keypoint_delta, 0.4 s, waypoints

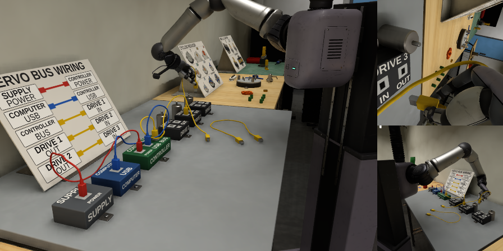R 24 251 1340, 69 69 -21, 24 5 97, 2, tips 12 29 104, 13 49 105, 6 38 53, -8 36 47. Base. Camera 1209, 0 31 95, 100 0 0

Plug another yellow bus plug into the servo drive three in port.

R512528501487513502488510492t503520492i505478489m500500500r500499501 B500500500
